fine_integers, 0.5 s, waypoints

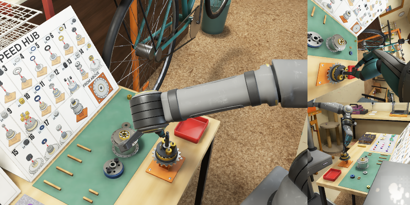R 383 154 140, -17 -33 -93, 89 -45 0, 2, tips 13 29 104, 14 50 105, 5 37 54. Camera 14 538 722, 53 -51 -68, -69 -72 1
38307,15416,13955,24761,15149,-4755,163,1275,2931,10415,1393,4997,10499,546,3710,5448

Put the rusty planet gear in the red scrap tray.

38330,15411,15568,24728,15133,-4769,0,1370,3894,10088,1518,4015,10170,542,3705,5428
